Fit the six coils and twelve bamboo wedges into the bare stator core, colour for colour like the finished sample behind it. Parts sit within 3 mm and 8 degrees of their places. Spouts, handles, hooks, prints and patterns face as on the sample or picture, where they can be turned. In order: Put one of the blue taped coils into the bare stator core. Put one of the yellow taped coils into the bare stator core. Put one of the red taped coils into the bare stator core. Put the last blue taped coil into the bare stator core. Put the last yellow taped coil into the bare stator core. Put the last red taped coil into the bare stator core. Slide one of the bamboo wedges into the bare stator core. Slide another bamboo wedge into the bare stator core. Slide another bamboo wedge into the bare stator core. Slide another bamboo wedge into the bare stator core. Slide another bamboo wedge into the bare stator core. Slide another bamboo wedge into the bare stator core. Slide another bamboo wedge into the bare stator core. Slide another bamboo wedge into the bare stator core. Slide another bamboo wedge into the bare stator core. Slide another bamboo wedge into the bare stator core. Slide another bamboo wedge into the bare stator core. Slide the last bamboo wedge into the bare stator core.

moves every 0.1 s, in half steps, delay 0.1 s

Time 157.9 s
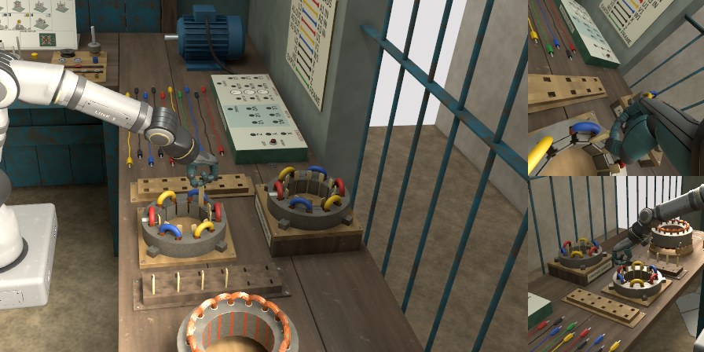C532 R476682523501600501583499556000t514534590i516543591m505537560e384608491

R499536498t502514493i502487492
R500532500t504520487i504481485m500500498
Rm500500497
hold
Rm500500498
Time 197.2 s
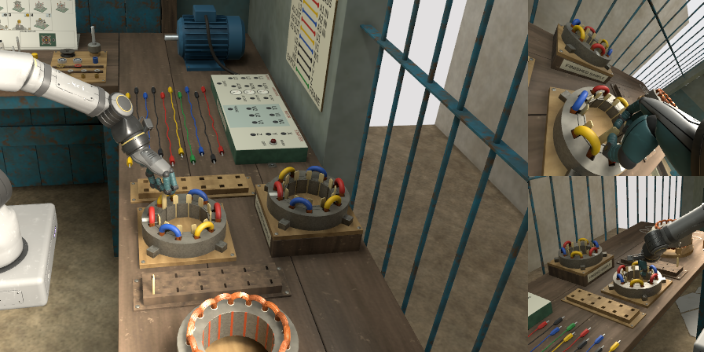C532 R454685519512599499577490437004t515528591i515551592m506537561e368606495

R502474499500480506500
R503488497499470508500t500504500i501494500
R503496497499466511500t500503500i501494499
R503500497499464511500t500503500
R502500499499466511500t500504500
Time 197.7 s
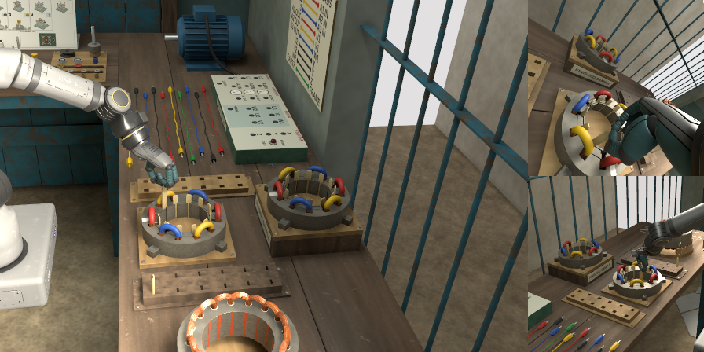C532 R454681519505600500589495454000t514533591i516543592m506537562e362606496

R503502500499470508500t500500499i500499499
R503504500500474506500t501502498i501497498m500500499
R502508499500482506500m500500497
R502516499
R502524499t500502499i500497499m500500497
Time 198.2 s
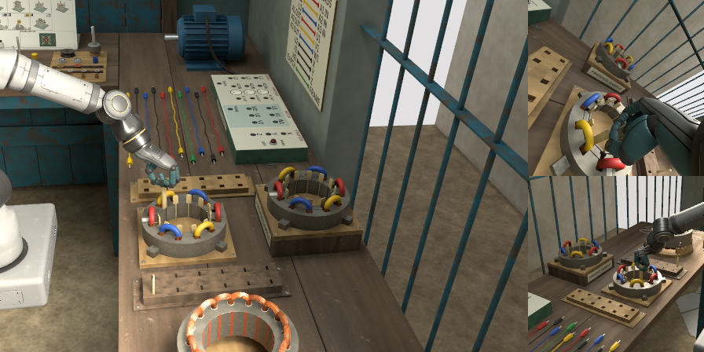C532 R454682519501600500596499470000t515534590i517542591m506537560e361606496

R502532499t500506497i500494497
R500536497t502514493i502488492
Rt504520487i504482486m500500498
R499524498t504521487m500500497
hold
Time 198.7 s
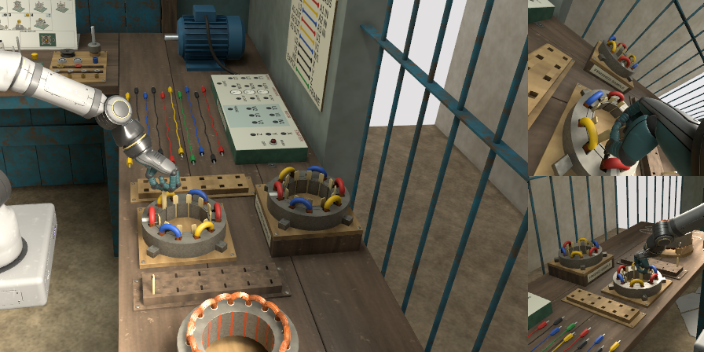C532 R454685519501600500596499471000t514534589i516542590m506537557e363606495

Rm500500498
Rm500500498
R500522497
R499532498m500501498
R499540498
R499544498
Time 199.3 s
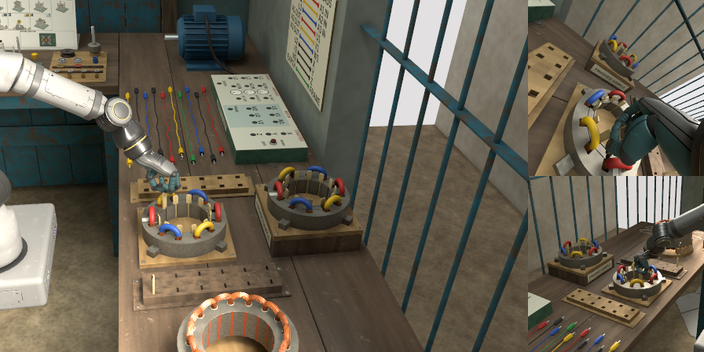C532 R454687519501600500596499471000t514534589i516542590m506538553e364606495

R499546498
R500548497
R499542498
hold
hold
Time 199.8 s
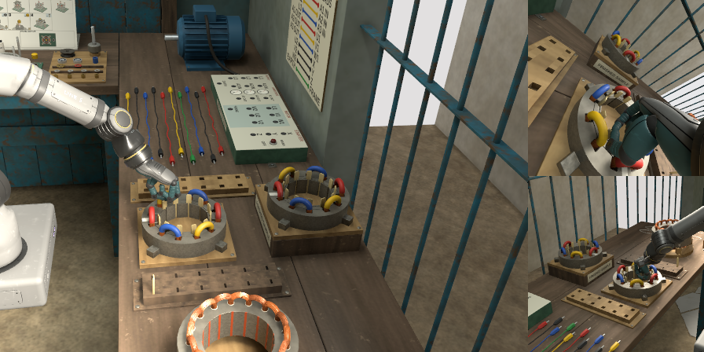C532 R454692519501600500596499471000t514534588i516542589m506538553e367606495

R499528498500500503500
hold
hold
hold
R499512498t504518490i504484489m500500501
R499496498t502508496i501493496m500499504
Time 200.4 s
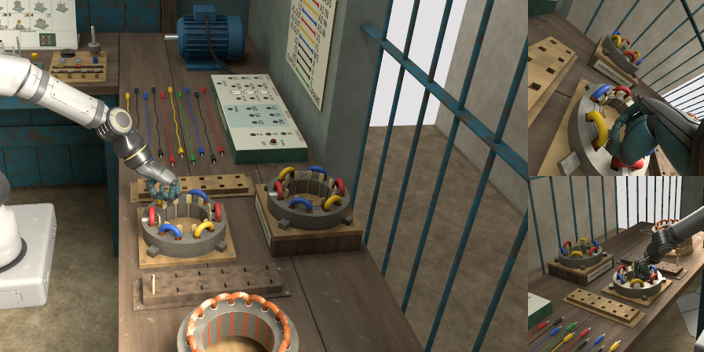C532 R454692519501600501596499471000t514534588i516542589m506538553e367606495

R499472496t501497501i499505501m500500505
R500448484t500492502i498510502m499499508
R503442452500496500500i498510502
R506456415500492500500m500500502
R507478388500484500500m500500502
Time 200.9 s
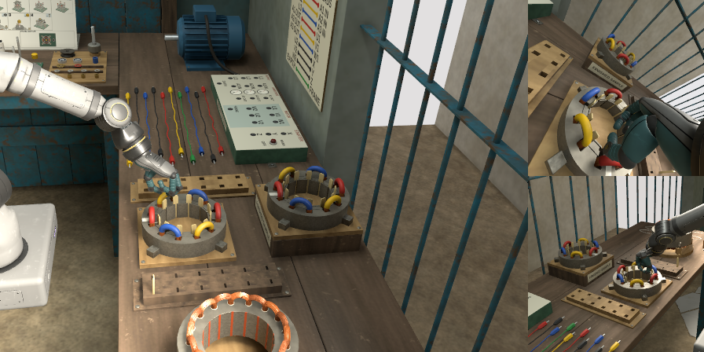C532 R455684514500600500596500472004t514528590i515551591m505537561e362606495

R508490374500480500500
R507498370500476500500
R508500369499474498500
R508500369499470498500
R508500372497470500500
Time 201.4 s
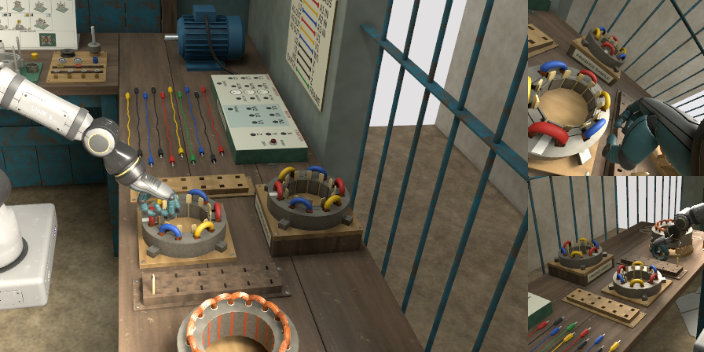C532 R456682485500600501599500490006t514526591i515553592m505537562e357606490

R507502380497470500500
R507504388497470500500
R507508404499472498500
R506512418499474498500
R504518438500480500500
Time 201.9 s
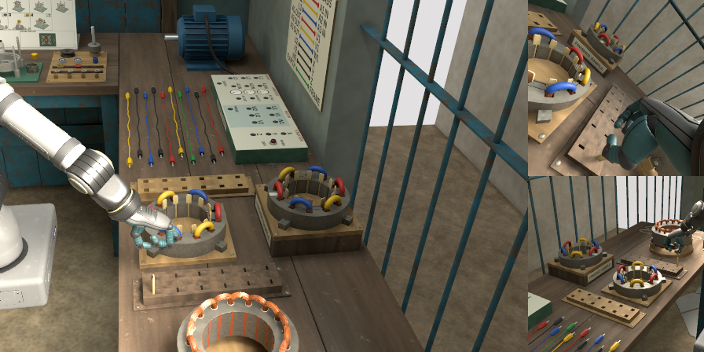C532 R457683463500600501600500510006t514526591i515553592m505537562e364606485

R503524455498484501500
R502524475
R502520487
R500512497
hold
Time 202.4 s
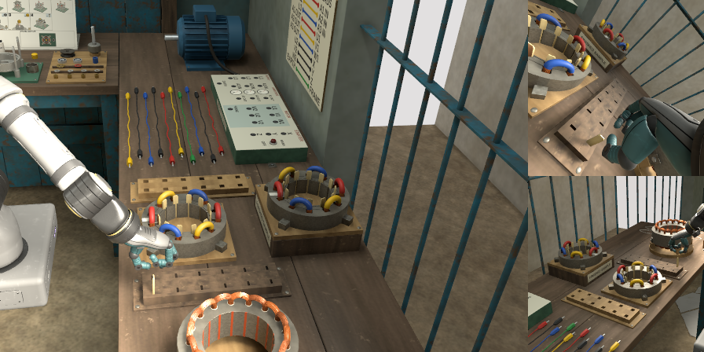C532 R458687456500600500598500518006t514526591i515553592m505537562e373606486

hold
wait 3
R501502502
hold
hold
hold
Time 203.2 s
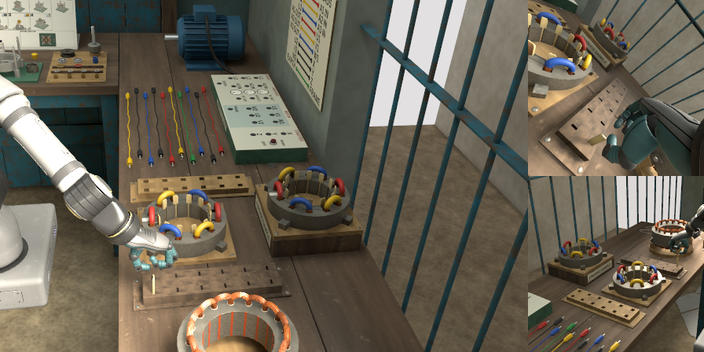C532 R458688456500600500598500518006t514526591i515553592m505537562e373606486

R501516502
R501530502t500504500i500497500
R501540502t500506500i500495500
R500538500
R500528500i501495500
R500516500t501503500i501495500
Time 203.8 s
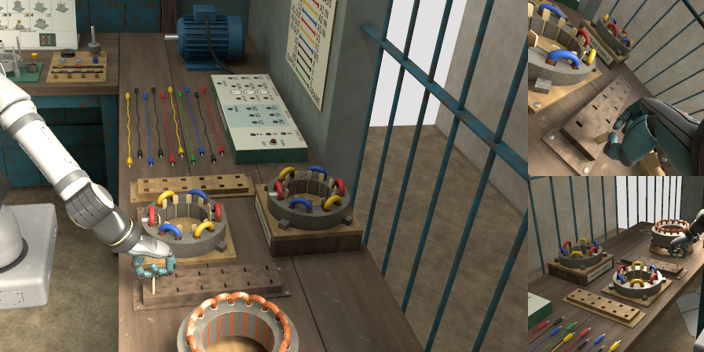C532 R458694456500600500598500518000t514531591i515548592m505537562e377607486

Rt501498500i501495500
Rt500500499i500499499
Rt500503498i500498498m500500498
R502498499t500506497i500497497m500500497
R502486499t501506497i501496497
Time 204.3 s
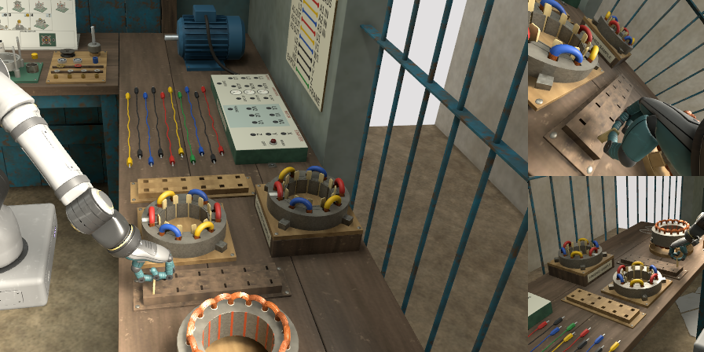C532 R458696456500600500598500518000t515531591i516545591m505537562e378607486

R502468499t501506497i501495498m500500497
R501446502m500500497
R500426506500502500500
R497408521500506497500t501506497i501495497m500500497
R496400541500508497500
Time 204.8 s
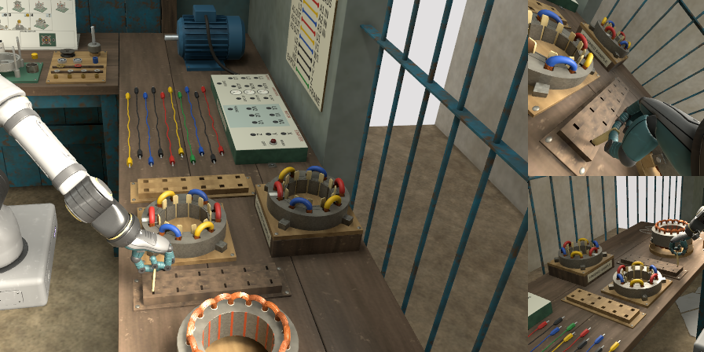C532 R458686457500600500598500518000t515532590i516544592m505537557e370606485

R493416572500512497500
R491442600500516497500m500500498
R488470621499518496500
R488488630500520494500
R486498631500522494500m500501498
